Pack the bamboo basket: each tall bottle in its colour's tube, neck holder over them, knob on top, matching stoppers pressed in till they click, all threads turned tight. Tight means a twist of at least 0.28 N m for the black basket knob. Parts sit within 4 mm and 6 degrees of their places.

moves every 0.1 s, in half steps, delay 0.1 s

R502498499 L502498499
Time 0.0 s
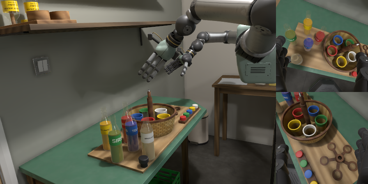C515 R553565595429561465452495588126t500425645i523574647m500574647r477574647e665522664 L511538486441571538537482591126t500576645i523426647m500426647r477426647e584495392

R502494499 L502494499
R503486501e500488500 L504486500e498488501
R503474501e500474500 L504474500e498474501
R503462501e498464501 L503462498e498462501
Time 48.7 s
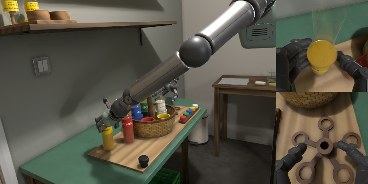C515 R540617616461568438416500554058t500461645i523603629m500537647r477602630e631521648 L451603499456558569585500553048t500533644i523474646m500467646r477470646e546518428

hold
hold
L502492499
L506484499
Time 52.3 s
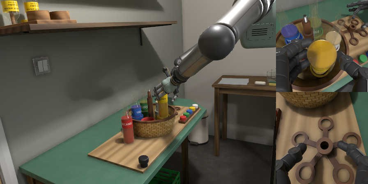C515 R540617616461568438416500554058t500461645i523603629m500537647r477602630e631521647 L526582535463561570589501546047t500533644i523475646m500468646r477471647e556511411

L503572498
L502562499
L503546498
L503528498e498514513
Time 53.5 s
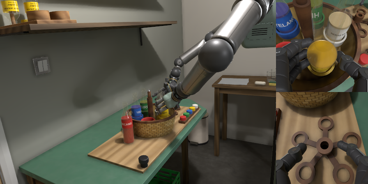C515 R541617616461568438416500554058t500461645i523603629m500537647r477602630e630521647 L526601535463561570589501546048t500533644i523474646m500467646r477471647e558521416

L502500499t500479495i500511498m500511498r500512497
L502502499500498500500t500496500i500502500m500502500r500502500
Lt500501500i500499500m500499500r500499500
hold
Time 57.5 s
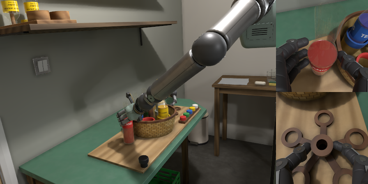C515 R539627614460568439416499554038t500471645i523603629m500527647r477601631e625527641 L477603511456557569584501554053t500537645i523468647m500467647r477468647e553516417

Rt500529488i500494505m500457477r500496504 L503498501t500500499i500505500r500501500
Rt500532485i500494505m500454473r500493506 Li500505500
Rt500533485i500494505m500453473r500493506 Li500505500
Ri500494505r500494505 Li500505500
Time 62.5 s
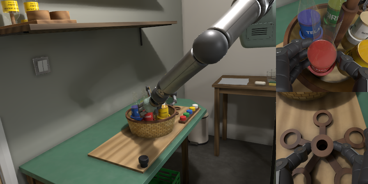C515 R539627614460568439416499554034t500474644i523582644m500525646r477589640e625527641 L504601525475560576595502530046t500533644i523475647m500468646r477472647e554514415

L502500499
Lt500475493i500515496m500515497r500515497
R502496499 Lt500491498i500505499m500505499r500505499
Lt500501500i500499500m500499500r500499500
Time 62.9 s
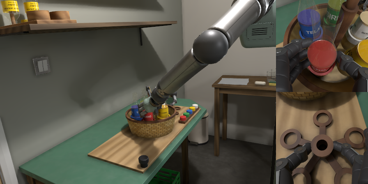C515 R539627614460568439416499554034t500474644i523582644m500525646r477589640e625527641 L504601525475560576595502530047t500533644i523475647m500468646r477472647e554514415

hold
L503500498500498500500
Lt500500499i500499500m500499500r500499500
L502500499t500502500i500498500m500497500r500497500
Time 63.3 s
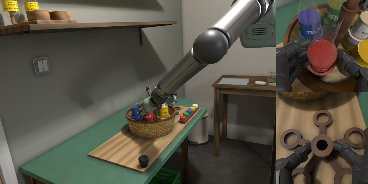C515 R539627614460568439416499554034t500474644i523582644m500525646r477589640e625526641 L504601525474560576595502531051t500535644i523473647m500466647r477470647e554514415

Lt500506500i500491500m500493500r500491500
R502492499 L503496498500502500500t500511501i500483499m500491500r500489500
R502480499 L506490490t500513500i500483499m500490500r500488500
R504454500 L508482470t500508501i500490500m500494500
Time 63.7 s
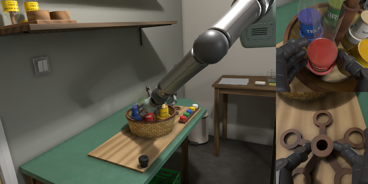C515 R539627614460568439416499554034t500474644i523582644m500525646r477589640e626526641 L504601525474560576595502530062t500540644i523464647m500460647r477462647e554514415

R504428500 L509478448t500502500m500498500r500496500
R502404496500504500500 L505480421501496502500
R501392490500510500500e545454546 L503488401
R498388485500516500500e549456541 L500500392500496500500
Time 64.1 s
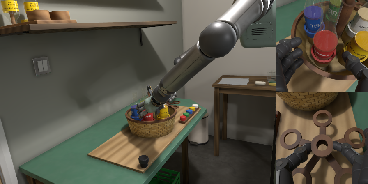C515 R539613614459568439417499555034t500474644i523582644m500525646r477589640e632520648 L505598514473560576595503531074t500547645i523454647m500455647r477455647e558508408

R496390477500522500500e549464532 L496508389502494499500
R490396467500524500500e538472522 L492516394502492499500
R485398458498524501500e525476516 L488524391500490500500
R482404448498524501500e509482508 L486530395500490500500
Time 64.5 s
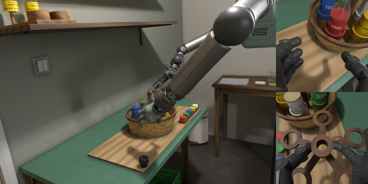C515 R537590609450569447426499567034t500474644i523582644m500525646r477589640e643512656 L504599490470560575593502536074t500547645i523454647m500455647r477455647e564500400

R479410440500524500500e495486503 L484534396502492499500
R477424432500524500500i500499500m500452472e475492496 L484540401502492499500
R471436426498524501500 L484544405500492500500
R467446415498524501500 L484544417500494500500
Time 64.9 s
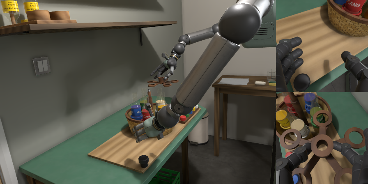C515 R532571597441569457440499580034t500474644i523581644m500525646r477589640e643508657 L500607468466559573591501541074t500547645i523454647m500455647r477455647e567500399

R464458410501524502500t500531487i500497501 L487540434500494500500
R464470410501522502500e433574440 L495534455
R467480415500520500500e444622410 L499526470
R471490418498520501500e450630386 L500516484
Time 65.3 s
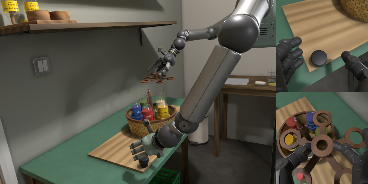C515 R523561578434568468455499589034t500474644i523578645m500525646r477589640e629516649 L497616453464559572589500545074t500547645i523454647m500455647r477455647e567507401

R464494410499524503500e445608372 L503506494500498500500
R462500411501526502500e446580374
R467506420501524502500e459560385 L503498501
R475510436500522500500e477544407
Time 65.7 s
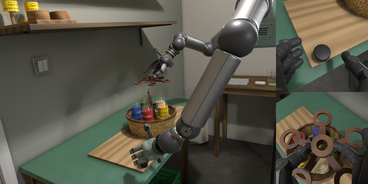C515 R515561559429568479471499596034t500474644i523578645m500525646r477589640e618539624 L496618450463559572589500546074t500547645i523454647m500455647r477455647e567509401

R483514454500518500500e490530434
R492510474501512502500e495516464
R499506491e497506488
Re497498499
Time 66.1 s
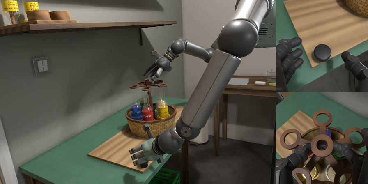C515 R510564548428568489484499599034t500474644i523578645m500525646r477589640e615547609 L496619450463559572589500546074t500547645i523454647m500455647r477455647e567509401

hold
R503496501
hold
hold
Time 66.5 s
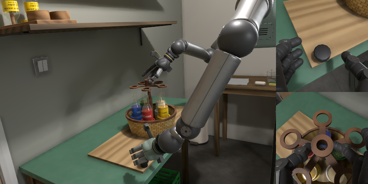C515 R510564548427568489484499599034t500474644i523578645m500525646r477589640e615547609 L496619450463559572589500546074t500547645i523454647m500455647r477455647e567509401

R503496501
R503496501
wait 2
Lt500501500i500498500m500499500r500497500
Lt500508502i500486500m500492501r500485500
Lt500517503i500471497m500482502r500469497
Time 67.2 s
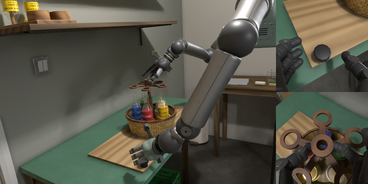C515 R510563548427568489484499599034t500474644i523578645m500525646r477589640e615547609 L496619450463559572589500546074t500547645i523454647m500455647r477455647e567509401

Lt500524501i500458490m500476500r500457490
Lt500522498i500462486m500479498r500462486
Li500473486m500488498r500475487
Li500486491r500486490
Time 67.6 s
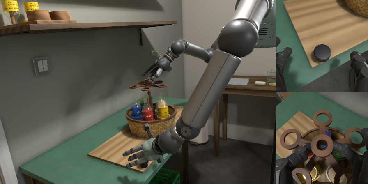C515 R510563548427568489484499599034t500474644i523578645m500525646r477589640e615547609 L496619450463559572589500546120t500569647i523413640m500431648r477412640e567509401

Lt500503499i500493495r500493494
Li500497497
R503500501500502500500 Lt500497500m500504500
R504506500500506500500 Lt500493500m500507500
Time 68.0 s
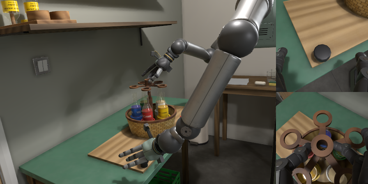C515 R510563548427568489484499599034t500474644i523578645m500525646r477589640e615547609 L496619450463559572589500546126t500575645i523398630m500426646r477399631e567509401

R504512500500508500500e504506491 Lt500490500m500509500
R503518501500506500500e506506494 Lt500489500m500510500
R503522498500504500500e504502500 Lt500491500m500510500
R503524501e503498505 Lt500492500m500511500
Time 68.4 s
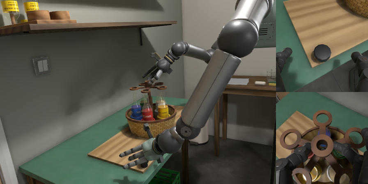C515 R510566548427568492488499599034t500474644i523578645m500525646r477589640e616548608 L496619450463559572589500546111t500565645i523402633m500437647r477400632e567509401

R503524501500502500500e505500504 Lt500494500m500511500
R504520502e505502501 Lt500494500m500511500
R505514501e504504500 Lt500494499m500511500
Lt500493499m500511500
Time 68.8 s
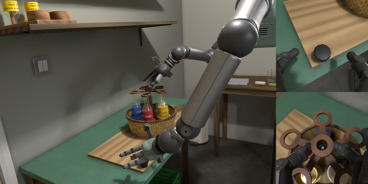C515 R510572548427568494490499599034t500474644i523578645m500525646r477589640e618548609 L496618450463559572589500546090t500557646i523402633m500450647r477400632e567509402

R503500501 Lt500492500m500510500
Lt500491500m500505500
Lt500491500m500504500
Lt500491500m500502500
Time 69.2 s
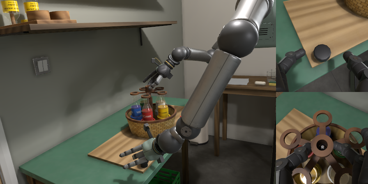C515 R510573548427568494490499599034t500474644i523578645m500525646r477589640e618548610 L496619450463559572589500546070t500549645i523402633m500461647r477400632e567509401

Lt500501500m500504500
Lt500490499i500497498m500520496r500499499
Lt500498500i500495496m500500499r500497497
Lt500496500m500495501r500497497
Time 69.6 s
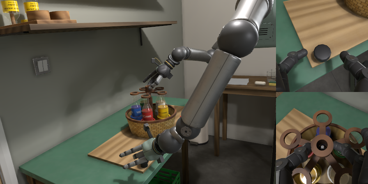C515 R510573548427568494490499599034t500474644i523578645m500525646r477589640e618548610 L496619450463559572589500546057t500543645i523402633m500468646r477400632e567509401

hold
Lr500496496
R504500502 L501500502t500499500m500502500r500497497
R504508502 L501516509t500496500i500499499m500506500
